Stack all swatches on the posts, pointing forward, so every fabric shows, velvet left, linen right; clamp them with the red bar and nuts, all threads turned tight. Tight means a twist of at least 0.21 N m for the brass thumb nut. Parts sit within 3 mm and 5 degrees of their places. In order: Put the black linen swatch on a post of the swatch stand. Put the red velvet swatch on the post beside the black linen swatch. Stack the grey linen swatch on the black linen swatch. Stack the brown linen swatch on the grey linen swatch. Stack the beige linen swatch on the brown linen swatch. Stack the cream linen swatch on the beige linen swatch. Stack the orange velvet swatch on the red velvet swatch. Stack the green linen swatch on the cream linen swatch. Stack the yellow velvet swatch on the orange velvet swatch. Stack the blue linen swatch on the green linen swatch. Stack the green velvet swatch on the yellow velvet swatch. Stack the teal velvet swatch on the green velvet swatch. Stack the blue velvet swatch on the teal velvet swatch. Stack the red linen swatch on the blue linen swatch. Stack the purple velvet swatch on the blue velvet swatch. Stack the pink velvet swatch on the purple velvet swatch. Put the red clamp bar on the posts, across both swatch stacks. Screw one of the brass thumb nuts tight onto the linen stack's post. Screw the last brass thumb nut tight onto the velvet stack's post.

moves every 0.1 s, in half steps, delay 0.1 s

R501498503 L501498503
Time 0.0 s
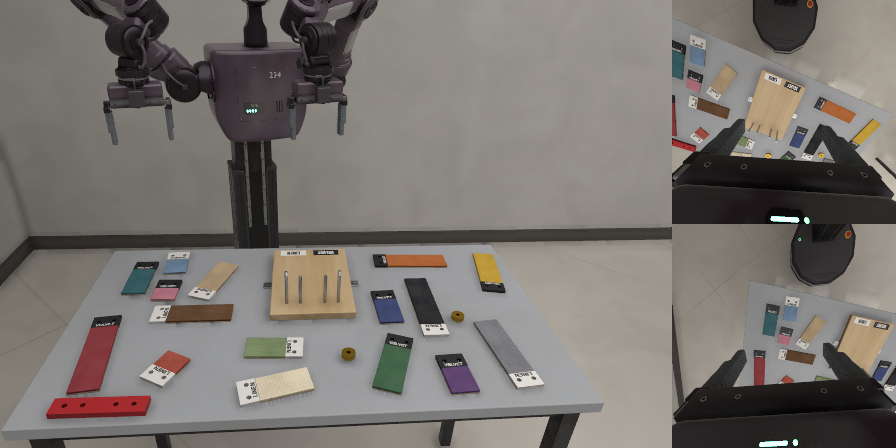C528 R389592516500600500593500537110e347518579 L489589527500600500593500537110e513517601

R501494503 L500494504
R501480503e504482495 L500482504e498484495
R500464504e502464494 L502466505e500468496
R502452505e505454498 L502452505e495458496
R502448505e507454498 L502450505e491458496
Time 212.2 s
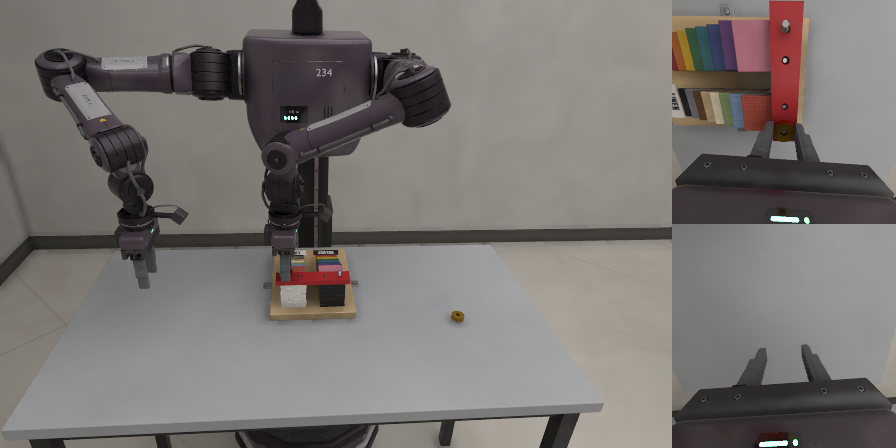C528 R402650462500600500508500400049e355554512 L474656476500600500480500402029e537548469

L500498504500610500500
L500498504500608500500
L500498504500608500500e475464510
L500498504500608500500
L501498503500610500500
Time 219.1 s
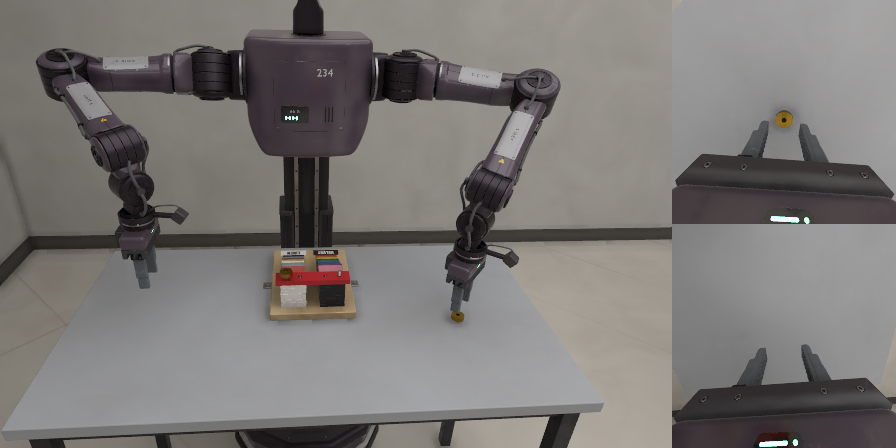C528 R402650462500600500508500400049e355554512 L574673471500600500441500419044e610561519

L501534503
L501520503
hold
hold
hold
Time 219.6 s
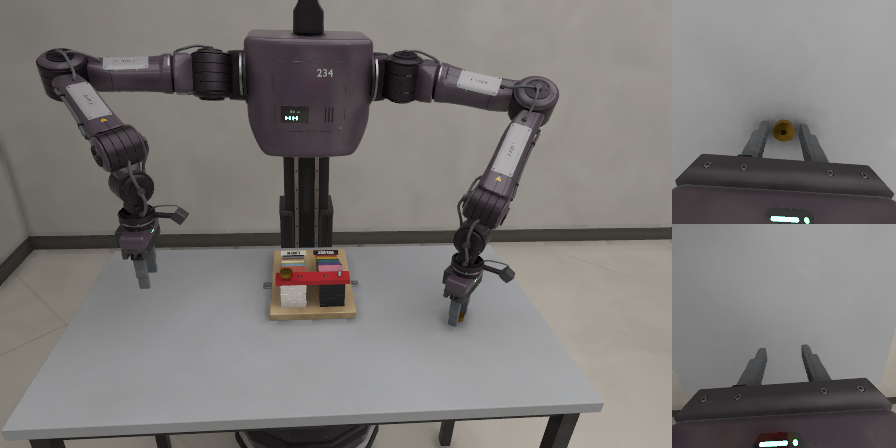C528 R402650462500600500508500400049e355554512 L574679471500600500441500419044e609563517

L499500502500500500460
L499500502500500500460
L499498502500500500460
hold
L501498503500500500460
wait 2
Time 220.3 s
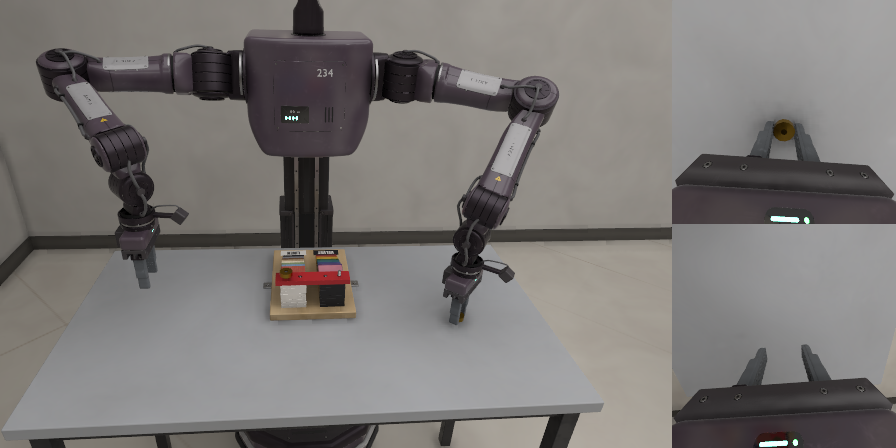C528 R402650462500600500508500400049e355554512 L574679471500600500441500419029e609563517

hold
L499494502
L499486502
L493462502500496500500
L484428503500488500500
L467402502500476500500
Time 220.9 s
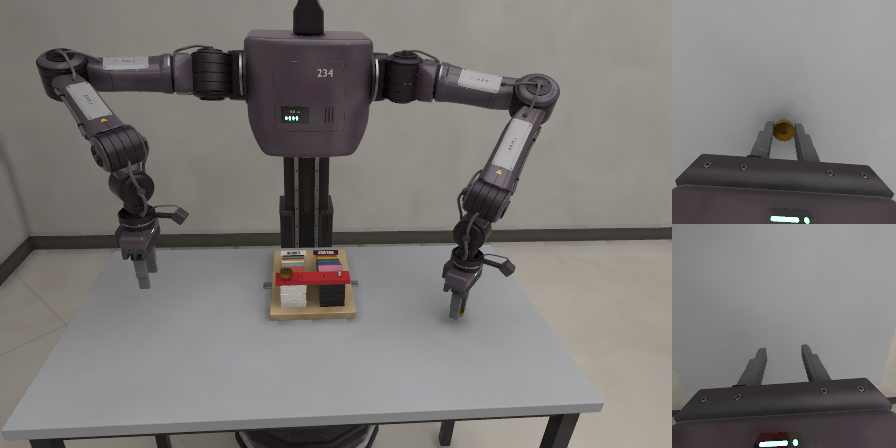C528 R402650462500600500508500400049e355554512 L572668471500600500446500416029e611560520

L447390505500462500500e503470499
L427396507500446500500e490472475
L410418507502434501500e480480450
L399446507502426501500e469486429
L395474507502424501500e456492413
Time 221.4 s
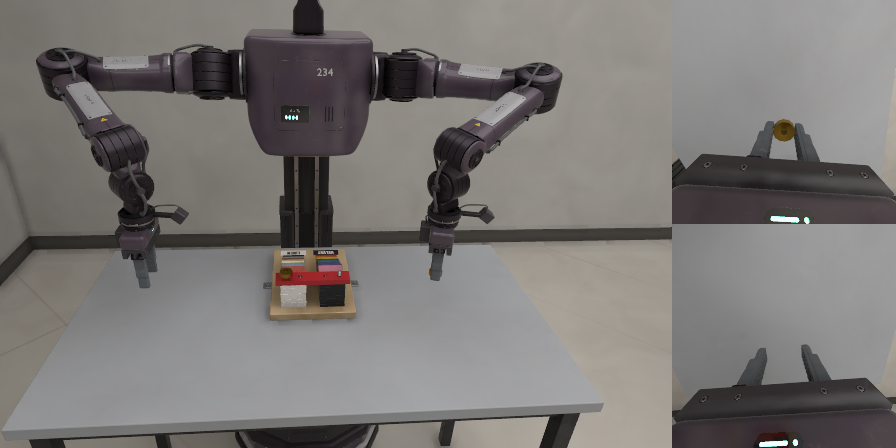C528 R402650462500600500508500400049e355554511 L552647472500600499494499400029e608554512

L394492509502422501500e447486407
L395498512500422500500e437488408
L398498511500422500500e425480410
L398498511499422502500e418486418
L398498509499424502500e411482426
